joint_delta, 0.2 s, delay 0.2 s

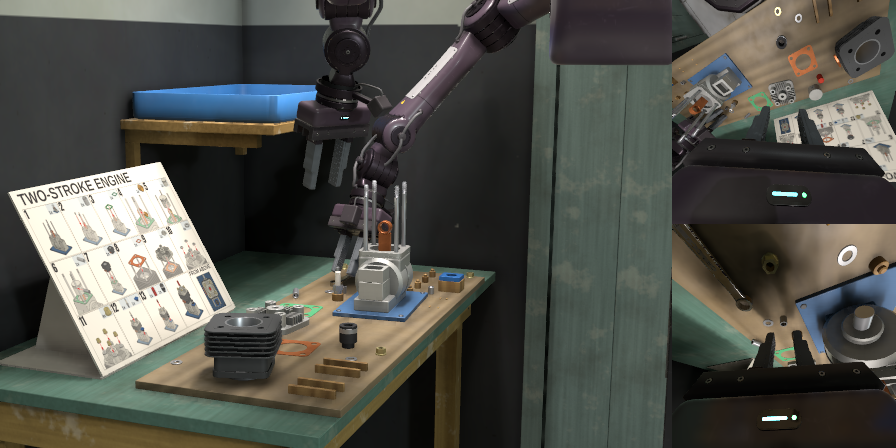R joints 68 33 -123 62 -16 19 -122, 540 -165 60, 15 48 -86, -96 29 0, 25. L joints 103 46 -123 116 -53 -11 126, 461 156 274, 23 -13 -97, 49 87 0, 40. Torso joints 910. Base. Camera -90 1592 475, 34 -92 -17, -94 -35 0

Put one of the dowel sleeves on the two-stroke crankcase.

R476476502459510510499500 B500500500
